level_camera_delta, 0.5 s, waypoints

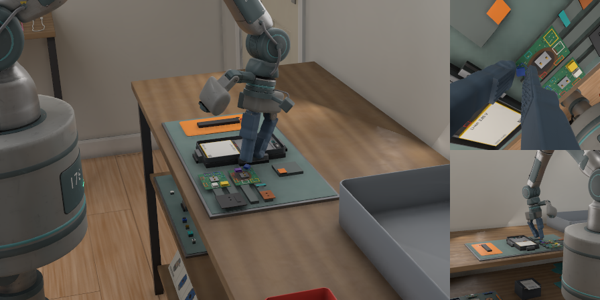R 27 655 1523, -20 96 -20, -71 -28 -65, 14. Base. Camera 706, -1 39 92, 100 4 0

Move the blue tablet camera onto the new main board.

R497499505504579492500 B500500500
